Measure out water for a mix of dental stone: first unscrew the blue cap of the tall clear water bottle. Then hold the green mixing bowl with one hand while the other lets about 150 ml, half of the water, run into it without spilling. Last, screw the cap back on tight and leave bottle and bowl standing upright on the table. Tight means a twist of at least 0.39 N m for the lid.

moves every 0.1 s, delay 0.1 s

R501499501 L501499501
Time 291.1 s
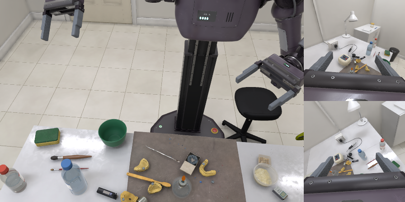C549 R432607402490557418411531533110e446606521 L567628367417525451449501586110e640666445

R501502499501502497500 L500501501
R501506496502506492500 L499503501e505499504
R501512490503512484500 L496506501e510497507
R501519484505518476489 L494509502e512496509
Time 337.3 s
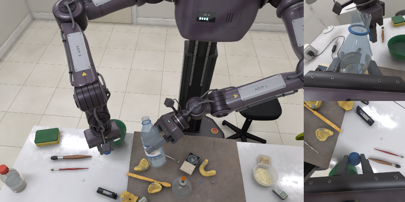C549 R459702367500600500412500453030e435604432 L493688362419541457474539588056e620628390

R540455498500465500500e511469482 L525496498512492510500e514504504
R541456498501465500500e515460480 L525498499512492510500e523508510
R541457498501465500500e520456479 L525497498511492510500
R542458498500466500500e522458482 L524497499511493509500
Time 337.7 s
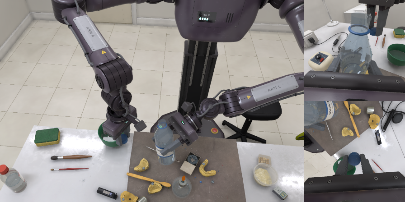C549 R474685366500600499442499418030e439591426 L503687361419537455460520589056e631631393

R543458498500466500500e526458484 L518497500508495507500
R543460499501465500500e529463484 L511498500505497504500
R545461498500465500500e531467485 L505499500502498502500
R546465497500466499500e534468487
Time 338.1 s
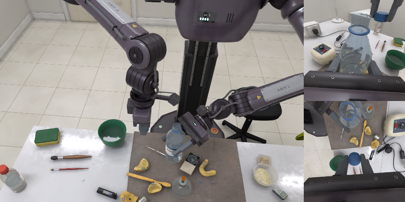C549 R494664365499600500499500400030e449573419 L512686360419534453450501587056e639633397

R545474498500467499500e535475487 L501500501500500500500
R542484498500470500500
R531499499500478500500
R518510500500486500500
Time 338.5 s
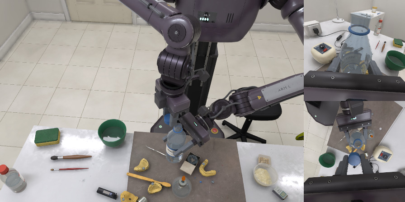C549 R511653364500600500543500410030e463562414 L512686360419534453450500586056e639633397

R507513501
R501509501500498499500
hold
R500500501 L500498502
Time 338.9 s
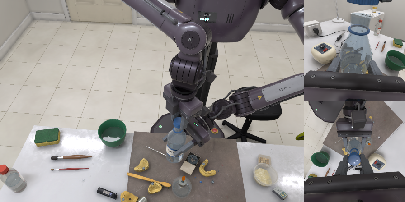C549 R519657363500600500559500419030e467563411 L512686359419534453450500586056e639633397

hold
L501499501
hold
L500499501500500500505
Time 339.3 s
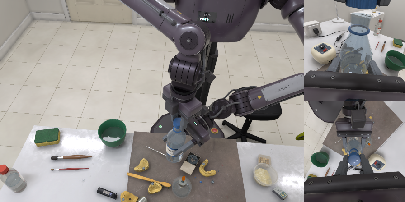C549 R519657363500600500559500419030e466563411 L512686360419534453450500586056e639633397

hold
L499499501
hold
hold
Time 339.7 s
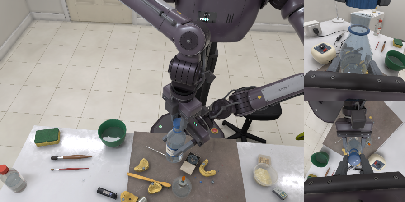C549 R518657363500600500559500419030e466563411 L512686360419534453450500586056e639633397

hold
hold
hold
R500501502
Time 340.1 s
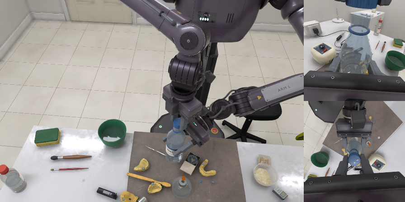C549 R518657363500600500559500419030e466563411 L512686360419534453450500586056e639633397

R500503502
R500506502
R500507502
R500508502
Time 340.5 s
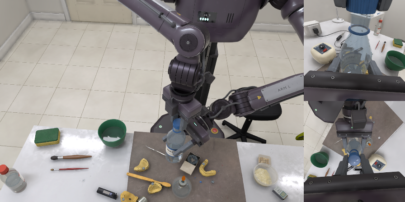C549 R518659363500600500559500419030e466564411 L512686360419534453450500586056e639633397

R500507502
R500505502
R500502501
R500501501 L500498501
